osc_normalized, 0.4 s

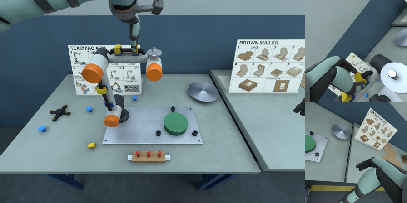R 337 -348 327, -28 19 -94, 78 -53 -34, 81, tips 13 -10 103, 18 89 104, 3 90 105. L 581 57 383, 0 4 -100, -100 1 0, 11, tips 13 -23 104, 13 -56 105, 5 -37 53. Base. Head 0 36. Camera 172 -1 554, 69 0 -72, 0 -100 0

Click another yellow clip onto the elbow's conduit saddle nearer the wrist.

[-0.004, -0.001, 0.001, 0.000, 0.000, 0.000, -1.00, 0.000, 0.000, 0.000, 0.000, 0.000, 0.000, 0.000, 0.000, 0.000, 0.000, -0.001, -0.045, 0.000, 0.000, 0.000, 1.00, 0.000, 0.000, 0.000, 0.000, 0.000, 0.000, 0.000, 0.000, 0.000, 0.000, 0.000, 0.000, 0.000, 0.000]
